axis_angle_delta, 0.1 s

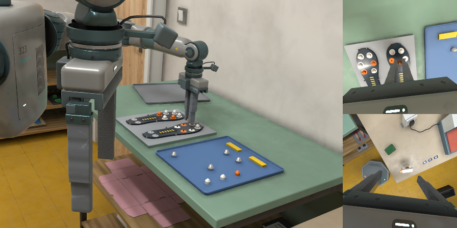R 393 -455 321, 0 0 -100, 0 -100 0, 128. L 539 462 59, 0 0 -100, 57 -82 0, 15. Base. Camera 503 -921 595, -2 93 -36, 100 5 7

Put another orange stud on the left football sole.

right position: 0.0 0.0 0.0; rotation: -0.96 -0.26 -0.03 0.1
left position: -2.0 2.7 -0.5; rotation: 0.65 0.76 -0.02 0.2; gripper: 0.0
base: 0.0 0.0 0.0
